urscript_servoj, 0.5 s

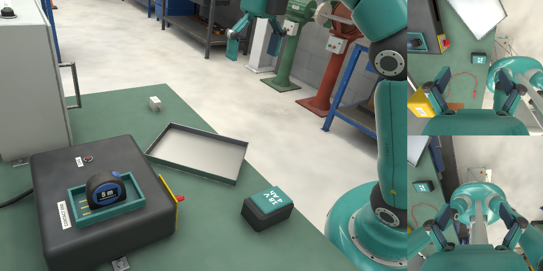R joints -56 22 61 -12 114 53, 303 17 382, 0 0 -100, 0 -100 0, 96. L joints 8 7 53 -22 115 -18, 366 407 367, 0 0 -100, 0 -100 0, 96. Torso joints 506. Camera -68 799 548, 69 -47 -56, -50 -86 10
servoj([-0.9801, 0.3812, 1.0625, -0.2094, 1.9841, 0.9248]) # right
rq_move(0) # right
servoj([0.1327, 0.1271, 0.9251, -0.3851, 2.0107, -0.3123]) # left
rq_move(0) # left
set_torso([0.506])

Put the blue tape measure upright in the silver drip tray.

servoj([-0.9794, 0.3826, 1.0610, -0.2095, 1.9844, 0.9242]) # right
servoj([0.1984, 0.1201, 0.9466, -0.3839, 1.9583, -0.2560]) # left
rq_move(69) # left
